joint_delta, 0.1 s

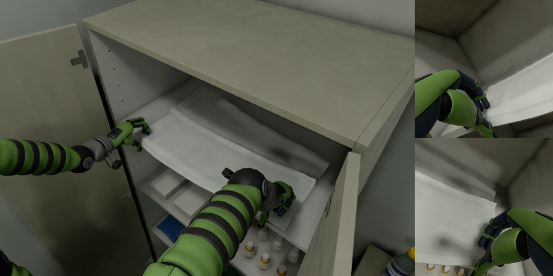R joints -39 11 -31 102 -39 39 40, 629 -251 1241, 2 0 -100, 98 -21 2, 46, tips 15 10 146, 23 71 144, 6 70 144. L joints -91 28 -92 135 18 -29 -5, 611 251 1221, 60 13 -79, -77 -16 -62, 46, tips 15 -11 147, 23 -72 144, 6 -72 143. Torso joints 535. Camera 209 -428 1924, 54 50 -68, 66 -75 -3

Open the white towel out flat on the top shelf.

R430453454607259422725501t500499500i500499500m500501500 L496499496502499503499499t500500500i500501500m500501500
